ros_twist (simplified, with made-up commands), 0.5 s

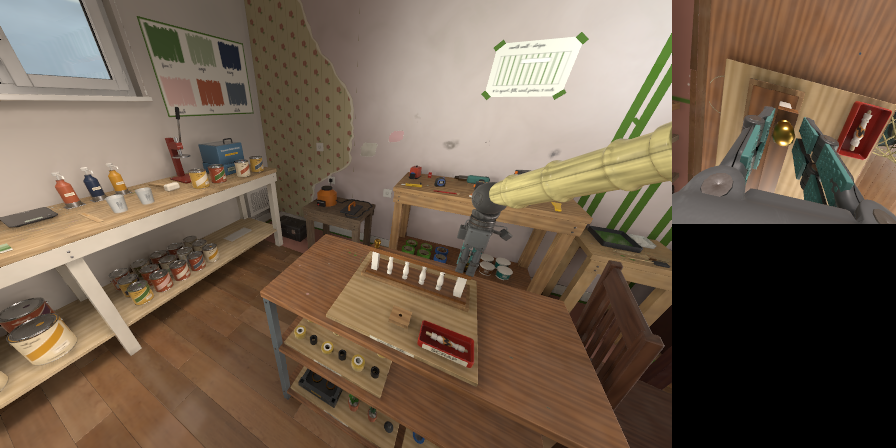R 813 -184 950, 0 1 -100, -98 21 0, 36. Camera 136 30 1408, 83 28 -47, 32 -95 0

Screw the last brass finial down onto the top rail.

twist: {linear: {x: 0.001, y: -0.002, z: 0.000}, angular: {x: 0.00, y: -0.01, z: 1.91}}
gripper: {position: 0.036}
